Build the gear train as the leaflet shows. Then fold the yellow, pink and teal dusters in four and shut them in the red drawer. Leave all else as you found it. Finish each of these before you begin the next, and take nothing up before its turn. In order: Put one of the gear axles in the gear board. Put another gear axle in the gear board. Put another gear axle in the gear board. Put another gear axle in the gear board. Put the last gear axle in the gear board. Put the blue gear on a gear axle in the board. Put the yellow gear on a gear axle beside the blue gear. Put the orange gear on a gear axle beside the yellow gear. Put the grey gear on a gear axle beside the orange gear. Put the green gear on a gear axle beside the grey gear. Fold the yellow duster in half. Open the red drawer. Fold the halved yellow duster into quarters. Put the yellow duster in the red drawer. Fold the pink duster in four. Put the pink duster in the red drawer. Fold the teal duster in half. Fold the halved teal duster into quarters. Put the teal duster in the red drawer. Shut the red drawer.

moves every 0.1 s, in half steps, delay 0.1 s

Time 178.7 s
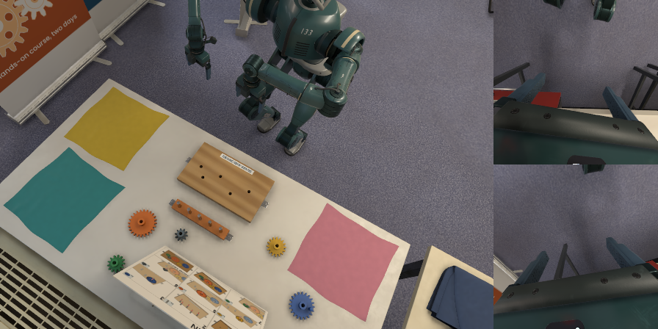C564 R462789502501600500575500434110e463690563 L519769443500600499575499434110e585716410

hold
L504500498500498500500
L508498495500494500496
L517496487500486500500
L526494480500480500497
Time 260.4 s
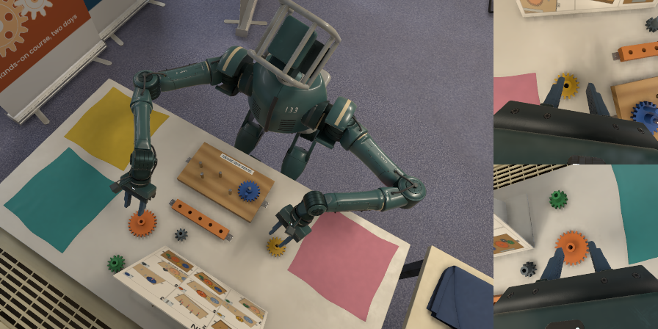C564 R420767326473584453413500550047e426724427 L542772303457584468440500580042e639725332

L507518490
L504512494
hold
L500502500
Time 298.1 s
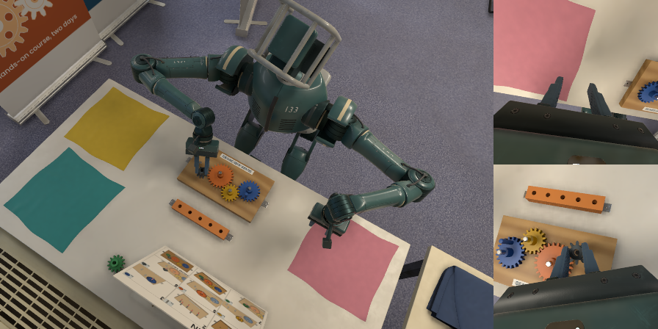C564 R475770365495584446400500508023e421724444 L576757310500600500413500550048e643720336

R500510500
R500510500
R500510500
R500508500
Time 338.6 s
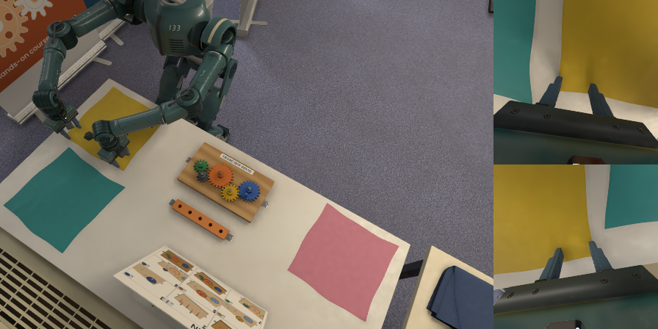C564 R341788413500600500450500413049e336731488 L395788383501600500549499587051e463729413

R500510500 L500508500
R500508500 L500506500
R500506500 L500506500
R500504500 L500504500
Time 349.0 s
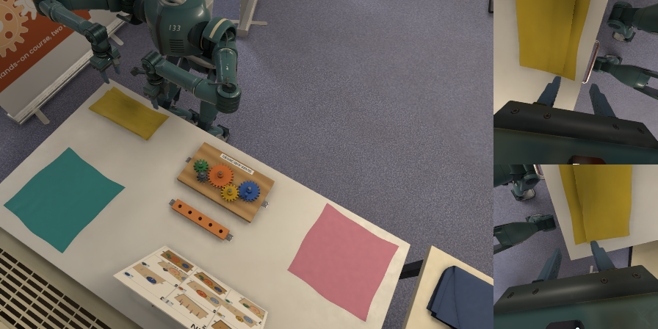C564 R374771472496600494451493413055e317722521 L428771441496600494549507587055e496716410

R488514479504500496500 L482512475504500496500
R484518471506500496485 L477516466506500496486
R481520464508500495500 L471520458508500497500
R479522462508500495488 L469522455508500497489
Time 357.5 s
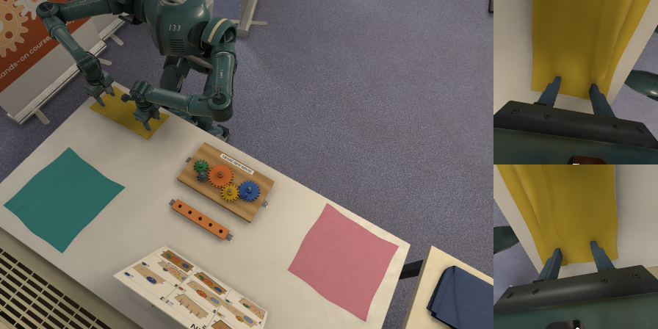C564 R366789456500600501451501413054e318732514 L418789427501600501549499587054e490727408

R496506494500500500500 L496506496
R498508496500500498505 L498508498502500500504
R500508500 L500508500
R502508504500500500506 L502508502500500500509
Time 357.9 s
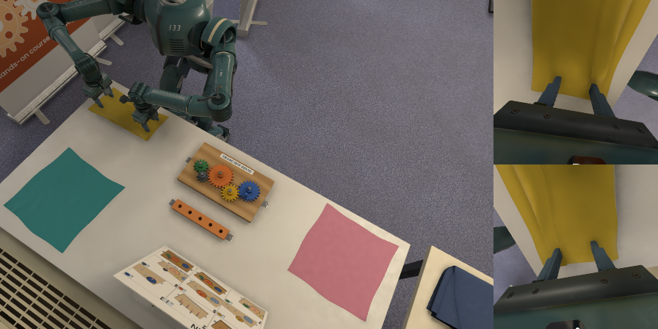C564 R365789455501600501451502413058e319732514 L417789426501600501549498587055e489727408

R504508506 L504508504
R504508506500500500507 L504508504500500498507
R503508508 L506508506
R503508508500500500507 L506508506502500500507
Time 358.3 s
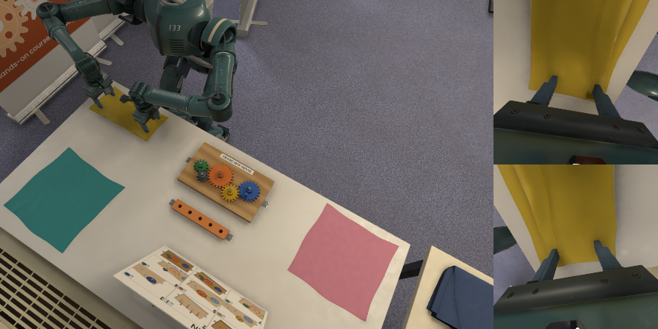C564 R365789456501600501451501413069e318732514 L418789426501600501549499587069e489727408

R503508508 L506508506
R504508506500500500505 L504508504500500500504
R504508506 L506508506
R504508506 L504506504502500498500
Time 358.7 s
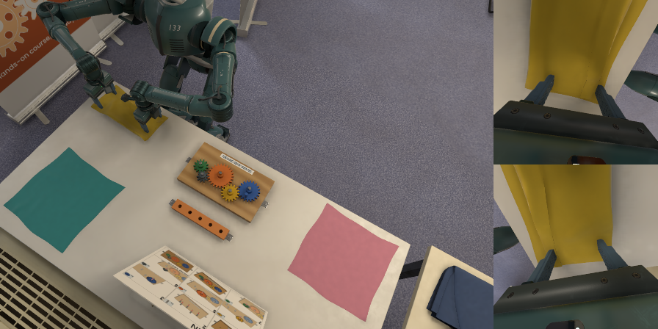C564 R366789457501600501451501413079e318732515 L418789428500600501549500587079e490727408

L504506504
hold
hold
hold
R500506502504500498500 L502506502506500496500
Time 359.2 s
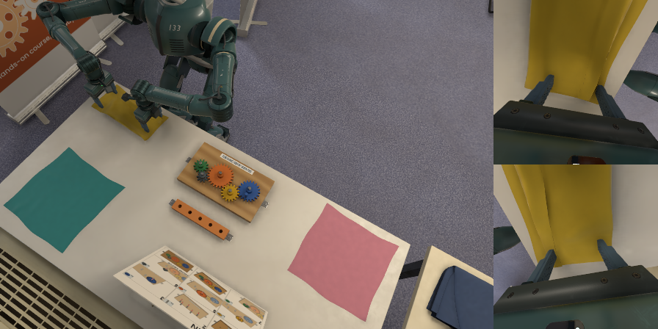C564 R367789457501600501451501413079e318732515 L419789428500600500549500587080e490727408

R500504502508500497497 L502504502508500495497
R500502500510500495500 L502502500513500493500
R498502500513500493490 L500500500515500491489
R496502496513500493490 L498502496513500491500
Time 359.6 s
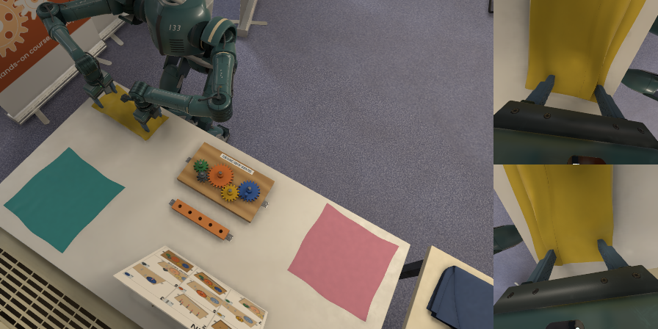C564 R367789457503600506451507413079e319732514 L419789428503600505549494587073e490727408

R495504492508500495474 L495504492510500495490e488496501
R493506489506500496500e505500488 L493506487506500496490e494500500
R493506487506500496476e505496490 L493508487504500496490e494506500
R493508487 L491508485504500498490e492506499
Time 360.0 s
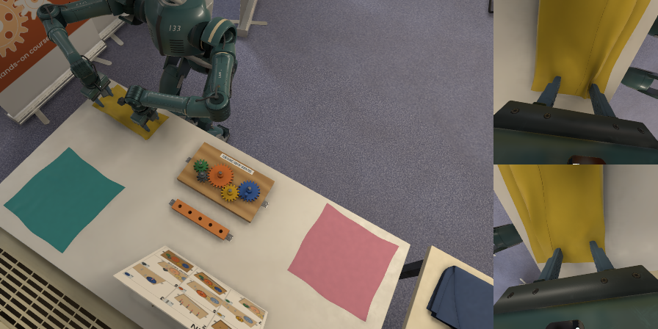C564 R365789455506599510451512414048e319732512 L418788426506599510549488586051e488727408

R493508487504500498481 L491508485504500498490e492504501
R491508487 L491510485504500498490
R493508491504500496492e505502490 L495510490504502498490
R498508498 L500510498502500498490
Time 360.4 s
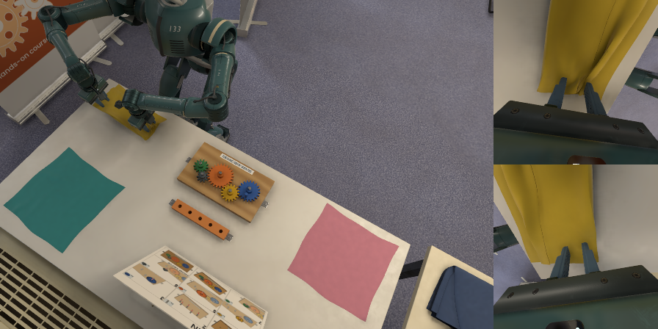C564 R364789452507599512451514414020e320733510 L416789423507599512549486586030e486727408

R504508506 L505510510502500498490
R509508515 L511508519
R512508521 L516508523
R514508525 L518508527
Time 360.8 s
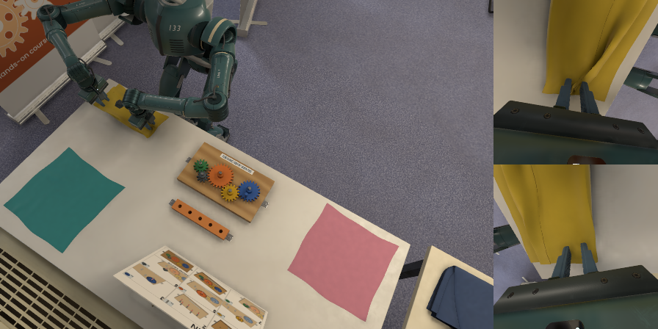C564 R364789454507599512451514414020e320732510 L417789425507599513549485586018e486727408

R512508525 L516508527
R512508525 L516508527
R512508523 L516508527502500498503
R514508523 L518508527
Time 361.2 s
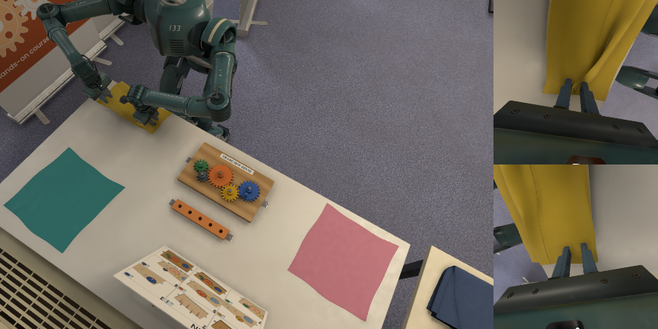C564 R367789458507599512451514414020e319732513 L420789430507599513549485586018e489727408

R514508523 L518508525
R514508525 L516508527
R512508525 L516508527
R512508525 L516508527
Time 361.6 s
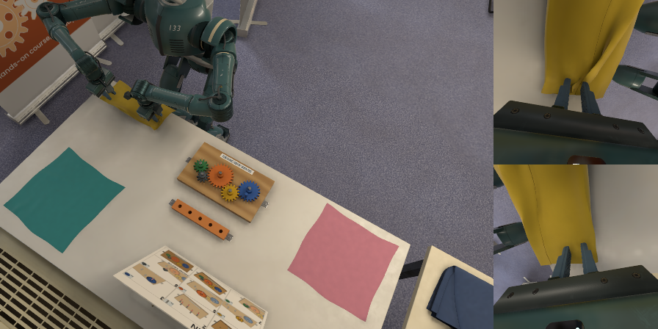C564 R370789463507599512451514414020e318732514 L423789435507599513549486586021e490727408

R514508523 L518508527502500498497
R514508523 L518508527
R512508525 L518508527
R512508525 L516508527
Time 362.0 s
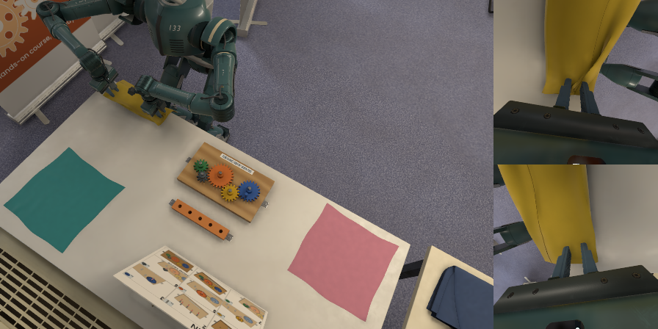C564 R372789467507599512451514414020e318732516 L426789440507599512549486586018e492727408

R512508523 L516508527
R511508519 L514508523
R509508515 L511508517
R505508510 L505508510
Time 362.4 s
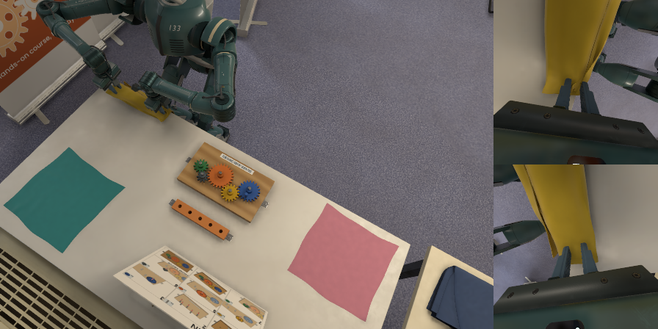C564 R374789471507599512451514414020e317732518 L428789445507599512549486586018e493727408

L504508506502500500503
hold
hold
L500510500502500498497
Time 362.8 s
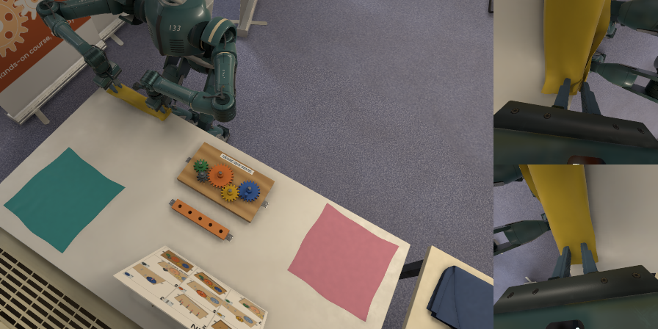C564 R375789472508599512451515414020e317732518 L429789446507599512549486586021e493727408

R502508502502500500500
hold
hold
hold
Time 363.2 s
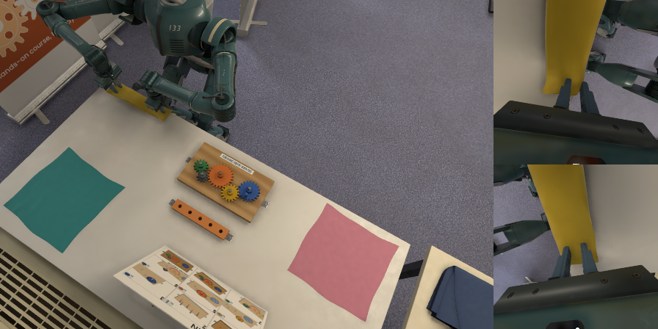C564 R375789472507599512451514414020e317732518 L429789446507599512549486586018e493727408

hold
hold
L502508502502500498503
L502508502502500498503
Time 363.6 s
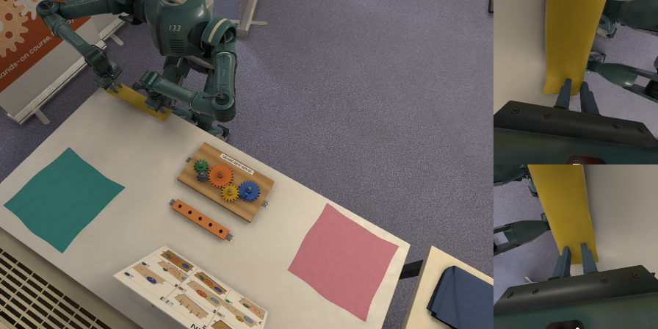C564 R375789472507599512451514414020e317732518 L429789446507599512549486586018e493727408

hold
hold
L500510502502500500500
hold
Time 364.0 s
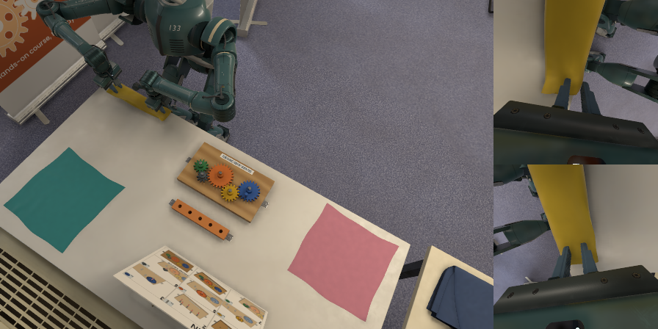C564 R375789472507599512451514414020e317732518 L429789446508599512549485586020e493727408

hold
hold
hold
hold
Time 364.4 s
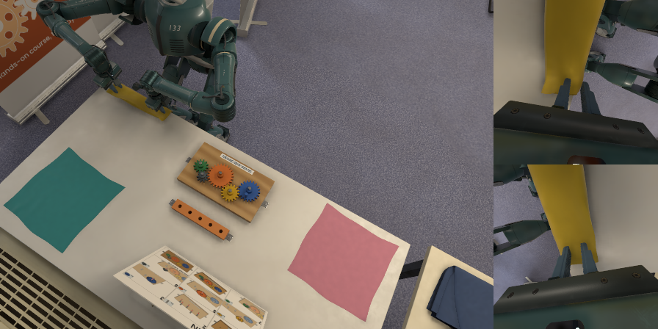C564 R375789472507599512451514414020e317732518 L429789446507599512548486586021e493727408

hold
hold
hold
hold
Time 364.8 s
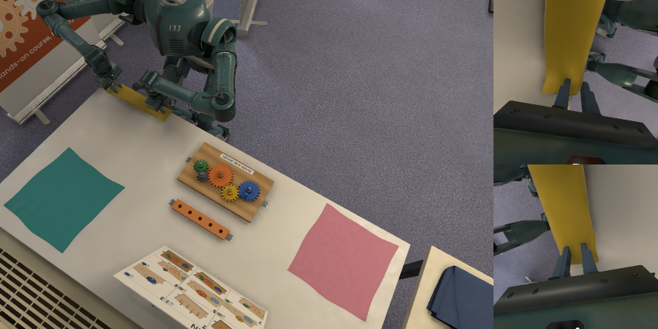C564 R375789472507599512451514414020e317732518 L429789446507599512548486586021e493727408

hold
hold
hold
hold
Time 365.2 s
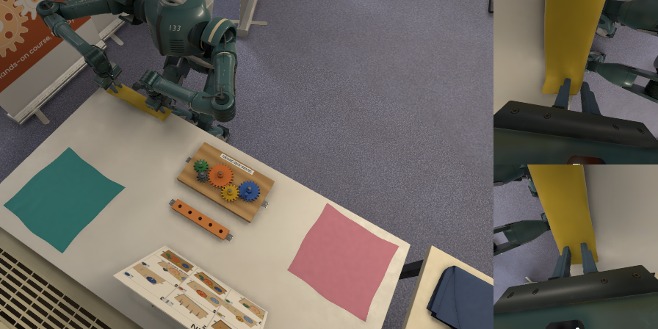C564 R375789472507599512451514414020e317732518 L429789446507599512548486586021e493727408

hold
R498508500 L498508498
R496508496 L496508494
R491508487 L491508485
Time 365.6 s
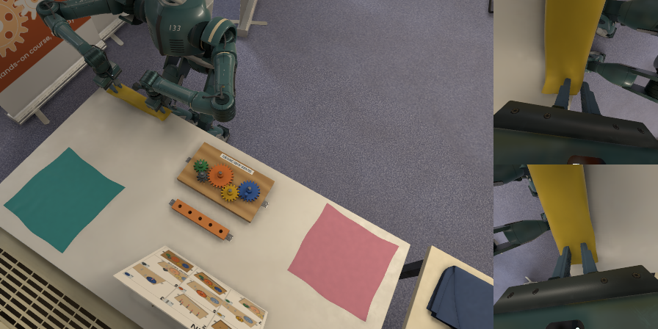C564 R375789471507599513451514414019e317732518 L429789446507599512549485586020e493727408

R488508479 L488508479
R484508475 L486508475
R484508475 L486508475
R484508475 L484508473
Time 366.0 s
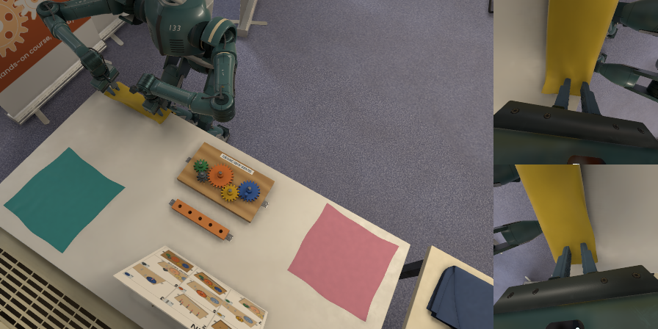C564 R372789467507599513451515414019e318732516 L426789442507599513549485586020e492727408

R484508473 L484508473
R484508473 L484508473
R484506473 L486508473
R484506475 L486508473
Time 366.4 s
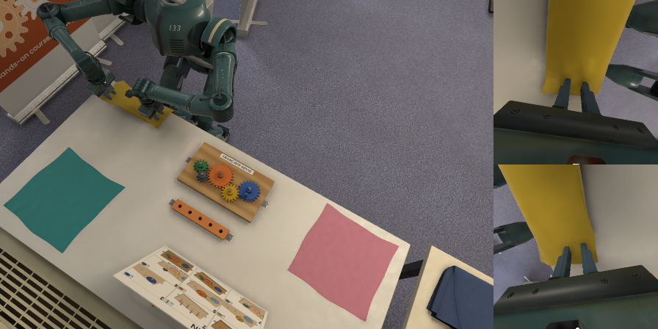C564 R369789462507599513451515414019e318732514 L423789436507599513549485586020e491728408

R482506473 L486508473
R482506473 L484508473
R484506473 L484508473
R484506475 L484508473
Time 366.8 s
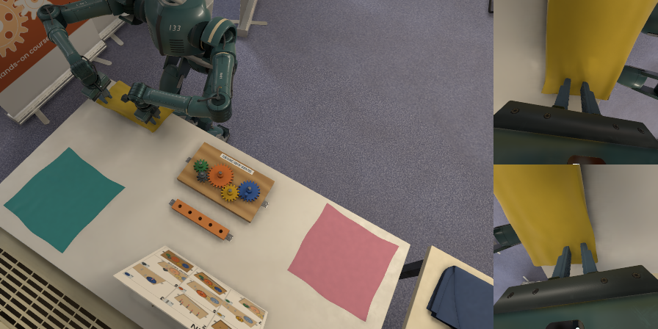C564 R366789456507599513451515414020e319733512 L420789431508599513549485586020e489728408

R484506475 L486508473
R484506473e507496487 L486506473e488498501
R484506473e505492484 L486506473e492496499
R484506475e507500487 L484506475500500500497
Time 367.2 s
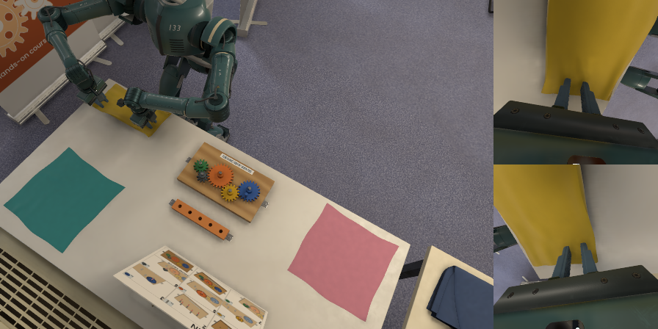C564 R363789451507599513451515414020e321732509 L417789425508599513549485586021e487728408

R486506477e507506487 L486506477500500500490
R489506481e505500490 L489506481500500500505
R493506489e502502496 L493506487502500500510
Re500502500
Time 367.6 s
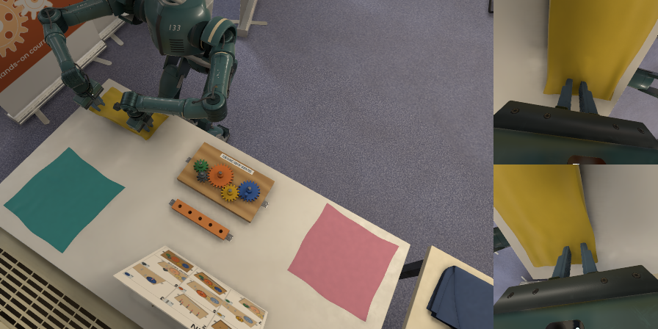C564 R361789447507599513451515414020e322732507 L415789421508599513548485586019e485728408

L498506498500500500500
R498506498
hold
L500506498
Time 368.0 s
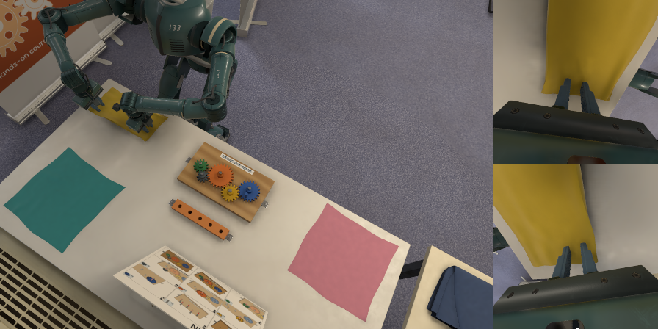C564 R360789446507599513451515414020e322732506 L415789421508599513549485586020e485728408

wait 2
R498502500 L500504498
R498496500 L500502498
R500486500 L500496498
R500474500 L500490500
R500468500500502500500 L500484500
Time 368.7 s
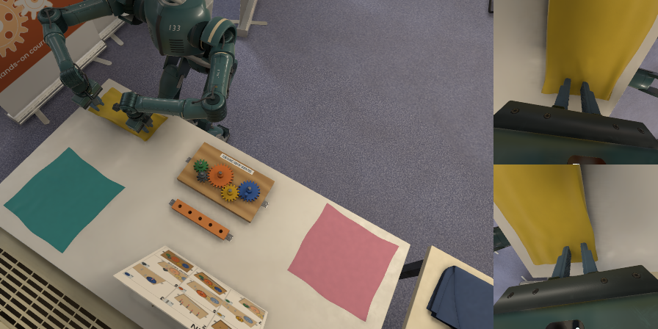C564 R360787446507599513451515414020e322731506 L415788421508599513549485586020e485727408

R500468500500506500507 L500480500
R500468500498514502500 L500476500
R500466500496522506509 L500472502498500502505
R502466502494528506500 L500466502494500504500
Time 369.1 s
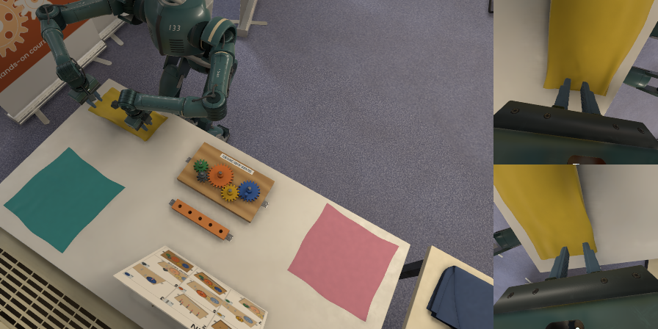C564 R360780446507599511445513418031e322728507 L415784421507599513548485586020e485726408

R502466502492532505507 L500460500492502503509
R502466500491532507500 L502454500490502505500
R500466500493532508507 L502450502489500507505
R500466502496530506500 L502454502489500507500
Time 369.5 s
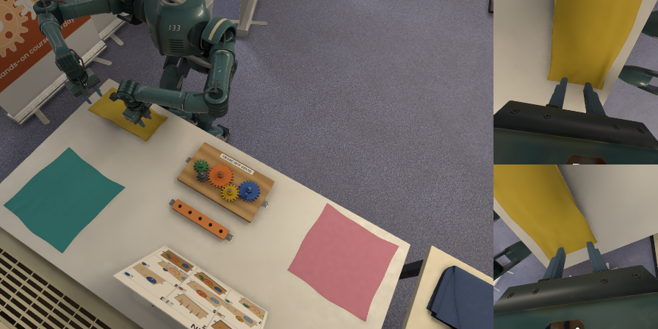C564 R360773446504600504427506432045e321724509 L415775421504600507550492587036e487721409

R500470502496528506500 L500462500492500505500
R500478500496520506500 L500474500494500504500
R502488500496512504500 L500482500496500502500
R500494500498506502500
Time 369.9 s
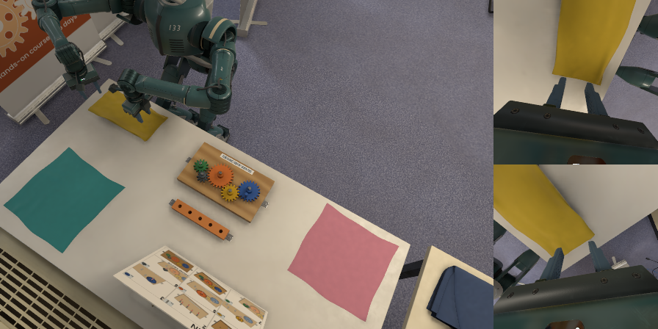C564 R360767447500600501416500446048e321721510 L415767421500600501550499587037e489717409

R500498500500502500503
hold
hold
hold
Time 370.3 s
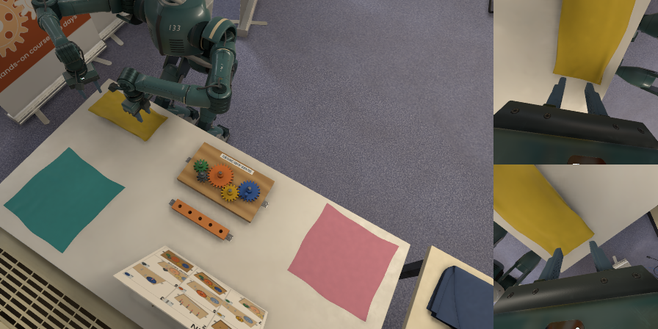C564 R360767447500600500415500447051e321720510 L415767421500600500550500587037e489716409

hold
B498498503
B493494513
B486488526
B478482540
B472477552
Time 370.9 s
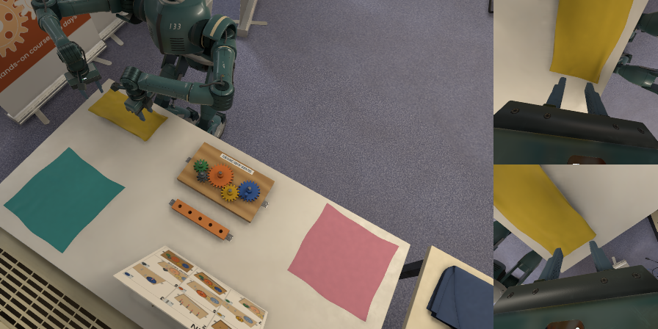C564 R363767447500600500417500444051e321720509 L418767423500600500546499589037e492716415

B467472563
B463467570
B460465575
B460464576
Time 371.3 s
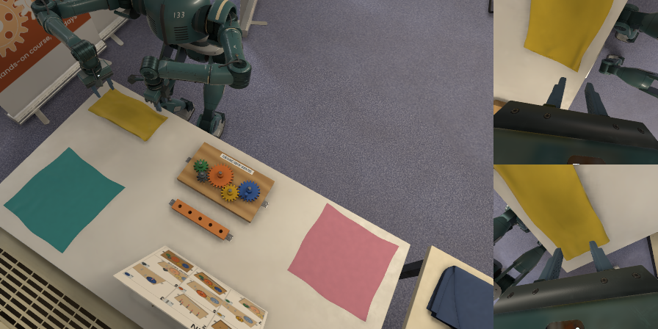C564 R374767451500600500428500430051e322720505 L433767437500600501530499595037e507716441

L500500500 B460464576
B462466573
B466470566
B470474558
